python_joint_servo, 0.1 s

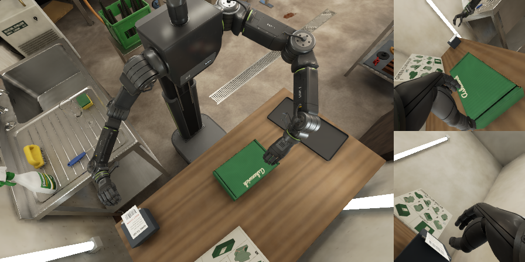R joints -34 25 54 70 -27 63 66, 251 -608 131, 88 -5 -47, 47 -2 88, 24, tips 13 21 104, 17 57 105, 4 58 106, -11 59 102, -23 60 92. L joints 80 23 -98 70 -66 52 120, 559 19 161, 6 3 -100, 8 100 3, 68, tips 12 1 104, 18 -79 105, 3 -80 105, -10 -80 102, -23 -79 90. Torso joints 859. Base. Camera 584 -332 945, -38 21 -90, 65 75 -10
right.servo_j([-0.588, 0.436, 0.951, 1.219, -0.473, 1.104, 1.145])
right.gripper.move(0.024)
right.move_thumb(0.013, 0.021, 0.104)
right.move_index(0.017, 0.057, 0.105)
right.move_middle(0.004, 0.058, 0.106)
right.move_ring(-0.011, 0.059, 0.102)
right.move_little(-0.023, 0.060, 0.092)
left.servo_j([1.397, 0.397, -1.704, 1.223, -1.149, 0.909, 2.087])
left.gripper.move(0.068)
left.move_thumb(0.012, 0.001, 0.104)
left.move_index(0.018, -0.079, 0.105)
left.move_middle(0.003, -0.080, 0.105)
left.move_ring(-0.010, -0.080, 0.102)
left.move_little(-0.023, -0.079, 0.090)
torso.move(0.859)
base.move(0.000, 0.000, 0.000)

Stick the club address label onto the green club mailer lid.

right.servo_j([-0.566, 0.443, 0.939, 1.187, -0.476, 1.114, 1.131])
right.move_thumb(0.012, 0.021, 0.105)
right.move_index(0.017, 0.058, 0.105)
left.move_thumb(0.012, 0.002, 0.104)
left.move_ring(-0.010, -0.079, 0.102)
left.move_little(-0.023, -0.081, 0.090)
